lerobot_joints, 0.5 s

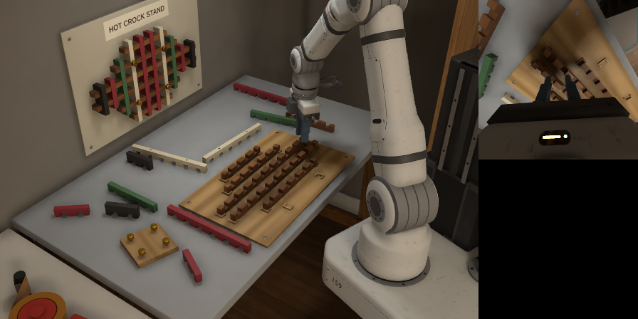R joints 105 21 116 0 43 -86, -61 -444 876, 0 0 -100, 33 94 0, 27. Torso joints 416. Base. Camera 803 535 1671, -46 -69 -56, -83 56 -2
{"j1.pos": 105.3, "j2.pos": 21.3, "j3.pos": 115.9, "j4.pos": 0.4, "j5.pos": 42.7, "j6.pos": -86.4, "grip.pos": 25, "t1.pos": 415.8, "forward.pos": 0.0, "left.pos": 0.0, "turn_left.pos": 0.0}

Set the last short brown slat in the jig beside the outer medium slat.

{"j1.pos": 110.0, "j2.pos": 28.6, "j3.pos": 103.3, "j4.pos": 0.2, "j5.pos": 47.5, "j6.pos": -69.7, "grip.pos": 25, "t1.pos": 415.8, "forward.pos": 0.0, "left.pos": 0.0, "turn_left.pos": 0.0}
